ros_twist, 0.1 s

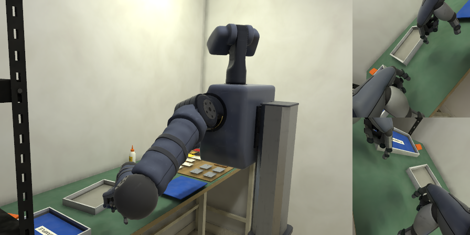R 418 91 72, 2 -9 -100, 78 62 -4, 56, tips 15 -2 124, 15 96 126, 6 43 74, -10 40 66, -21 39 60. L 353 274 72, 1 0 -100, -97 26 -1, 57, tips 15 2 124, 15 -96 125, 6 -44 74, -10 -40 66, -21 -39 60. Base. Camera -377 931 583, 59 -80 -15, -80 -60 3

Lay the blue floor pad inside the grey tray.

right_twist: {linear: {x: -0.016, y: -0.119, z: -0.004}, angular: {x: 0.08, y: 0.03, z: -0.17}}
right_gripper: {position: 0.055}
right_thumb: {thumb_x: 0.000, thumb_y: 0.015, thumb_z: -0.002}
right_index: {index_x: 0.000, index_y: 0.000, index_z: 0.000}
right_middle: {middle_x: 0.000, middle_y: 0.000, middle_z: 0.000}
right_ring: {ring_x: 0.000, ring_y: 0.000, ring_z: 0.000}
right_little: {little_x: 0.000, little_y: 0.000, little_z: 0.000}
left_twist: {linear: {x: 0.008, y: -0.096, z: -0.003}, angular: {x: 0.00, y: 0.01, z: 0.09}}
left_gripper: {position: 0.055}
left_thumb: {thumb_x: -0.001, thumb_y: -0.020, thumb_z: 0.000}
left_index: {index_x: 0.001, index_y: 0.040, index_z: 0.000}
left_middle: {middle_x: 0.000, middle_y: 0.000, middle_z: 0.000}
left_ring: {ring_x: 0.000, ring_y: 0.000, ring_z: 0.000}
left_little: {little_x: 0.000, little_y: 0.000, little_z: 0.000}
cmd_vel: {linear: {x: 0.000, y: 0.000}, angular: {z: 0.00}}
